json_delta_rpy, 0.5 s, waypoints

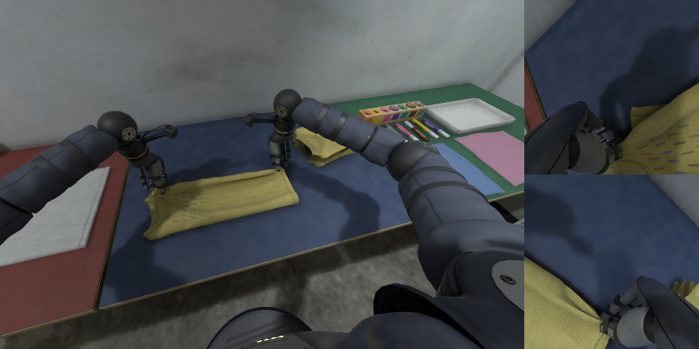R 552 -209 38, -50 1 -87, 87 -3 -50, 0, tips 17 39 125, 22 52 126, 4 49 127, -13 47 121, -27 49 110. L 566 157 40, -49 1 -87, -87 3 49, 0, tips 15 -39 125, 22 -52 126, 4 -53 126, -13 -47 122, -28 -49 110. Base. Camera 125 -23 530, 63 -19 -76, -29 -96 0

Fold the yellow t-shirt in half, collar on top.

{"right": {"position": {"x": 17.6, "y": 0.2, "z": -7.2}, "rotation": {"roll": 0.0, "pitch": 0.0, "yaw": -0.1}, "thumb": {"thumb_x": 3.5, "thumb_y": 39.2, "thumb_z": -21.7}, "index": {"index_x": -2.9, "index_y": -22.7, "index_z": -11.3}, "middle": {"middle_x": 1.4, "middle_y": -13.7, "middle_z": -7.7}, "ring": {"ring_x": 0.0, "ring_y": 0.5, "ring_z": 0.0}, "little": {"little_x": 0.1, "little_y": 0.0, "little_z": 0.0}}, "left": {"position": {"x": 18.3, "y": -0.3, "z": -6.3}, "rotation": {"roll": 0.0, "pitch": 0.0, "yaw": -0.1}, "thumb": {"thumb_x": 4.9, "thumb_y": -38.8, "thumb_z": -21.5}, "index": {"index_x": -3.5, "index_y": 24.2, "index_z": -11.1}, "middle": {"middle_x": 1.1, "middle_y": 10.6, "middle_z": -5.8}, "ring": {"ring_x": 0.0, "ring_y": 0.1, "ring_z": 0.0}, "little": {"little_x": 0.1, "little_y": 0.0, "little_z": 0.0}}, "base": {"forward": -0.1, "left": 0.0, "turn_left": 0.0}}
